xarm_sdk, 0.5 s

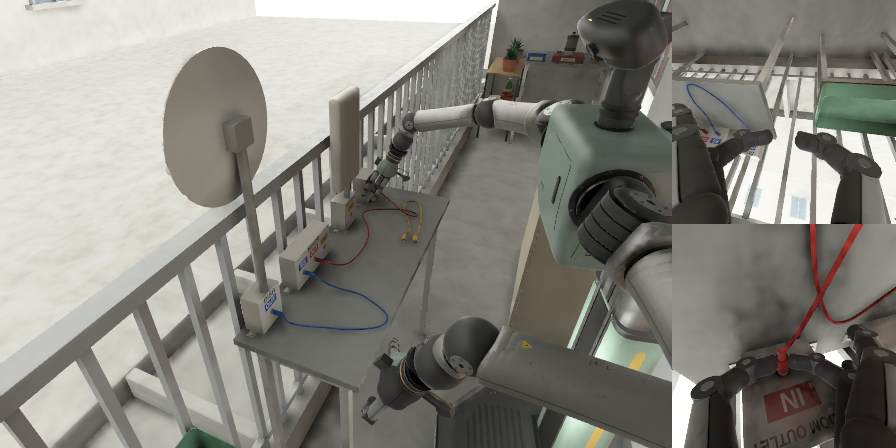R 595 -594 41, 41 17 -90, 17 95 26, 9, tips 0 -16 128, 23 77 145, 0 11 131, -23 78 146. L 443 399 169, 43 -29 -86, 34 93 -14, 22, tips 0 21 129, 23 -101 131, 0 -19 131, -23 -103 129. Base. Camera 386 882 866, 21 -81 -55, -97 -23 -3
right.set_servo_cartesian([595.4, -593.7, 41.4, 163.9, 20.9, 164.1])
right.set_gripper_position(60)
right.move_thumb(0.0, -15.6, 128.2)
right.move_index(23.0, 77.2, 144.9)
right.move_middle(0.0, 11.1, 131.4)
right.move_ring(-23.0, 77.6, 145.6)
left.set_servo_cartesian([443.3, 399.2, 168.8, -170.5, 29.8, 164.4])
left.set_gripper_position(150)
left.move_thumb(0.0, 20.6, 128.8)
left.move_index(23.0, -100.9, 130.8)
left.move_middle(0.0, -19.3, 130.9)
left.move_ring(-23.0, -102.8, 129.0)
base.move(0.0, 0.0, 0.0)

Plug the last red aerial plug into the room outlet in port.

right.set_servo_cartesian([586.7, -591.2, 54.1, 163.9, 20.7, 164.7])
right.set_gripper_position(163)
right.move_thumb(0.0, -23.5, 128.2)
right.move_index(23.0, 89.4, 138.8)
right.move_middle(0.0, 21.4, 130.5)
right.move_ring(-23.0, 90.7, 137.5)
left.set_gripper_position(151)
left.move_thumb(0.0, 20.6, 128.9)
left.move_index(23.0, -102.8, 128.8)
left.move_ring(-23.0, -102.0, 129.7)
base.move(-0.2, 0.1, 0.0)
